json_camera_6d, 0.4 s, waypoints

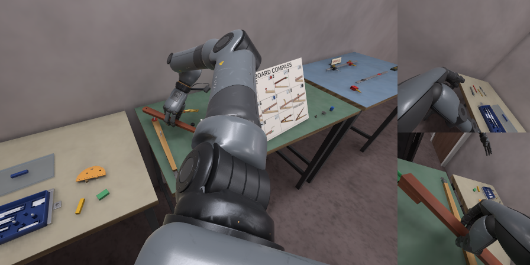R -104 -50 804, -17 66 73, -52 57 -64, 19, tips 16 30 123, 25 65 125, 6 65 124, -14 43 56. L -424 368 162, -30 -38 87, 94 -27 20, 96, tips 17 13 122, 29 -106 123, 6 -107 125, -18 -107 121. Base. Head -74 42. Camera 580, 0 -75 -66
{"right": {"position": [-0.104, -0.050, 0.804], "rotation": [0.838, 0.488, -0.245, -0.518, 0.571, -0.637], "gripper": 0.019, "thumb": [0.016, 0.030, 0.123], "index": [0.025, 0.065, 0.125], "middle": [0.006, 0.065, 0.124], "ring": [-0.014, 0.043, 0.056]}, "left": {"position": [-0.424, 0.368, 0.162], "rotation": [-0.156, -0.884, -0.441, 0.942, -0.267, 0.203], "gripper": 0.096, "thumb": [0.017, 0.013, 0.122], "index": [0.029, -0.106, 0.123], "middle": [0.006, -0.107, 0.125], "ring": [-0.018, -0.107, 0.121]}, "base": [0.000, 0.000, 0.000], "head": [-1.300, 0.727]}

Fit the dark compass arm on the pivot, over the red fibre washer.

{"right": {"position": [-0.096, -0.040, 0.806], "rotation": [0.826, 0.500, -0.261, -0.539, 0.563, -0.627], "gripper": 0.004, "thumb": [0.021, 0.065, 0.107], "index": [0.023, 0.045, 0.117], "middle": [0.006, 0.046, 0.116], "ring": [-0.013, 0.043, 0.057]}, "left": {"position": [-0.424, 0.369, 0.162], "rotation": [-0.156, -0.884, -0.441, 0.942, -0.268, 0.203], "gripper": 0.096, "thumb": [0.017, 0.013, 0.122], "index": [0.029, -0.106, 0.124], "middle": [0.006, -0.107, 0.125], "ring": [-0.018, -0.107, 0.121]}, "base": [0.000, 0.000, 0.000], "head": [-1.297, 0.727]}
